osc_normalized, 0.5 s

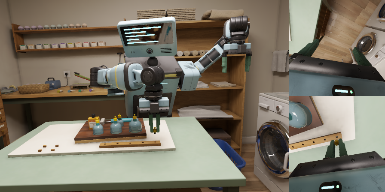R 633 -109 78, 0 1 -100, 17 98 1, 13. L 492 332 282, 0 0 -100, 0 100 0, 110. Base. Camera 1310 -259 344, -97 16 -19, 17 98 -4

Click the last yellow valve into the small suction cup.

[-0.447, -0.146, 0.277, 0.000, 0.000, 0.000, 1.00, 0.000, 0.000, 0.000, 0.000, 0.000, 0.000, -1.00, 0.000, 0.000, 0.000]
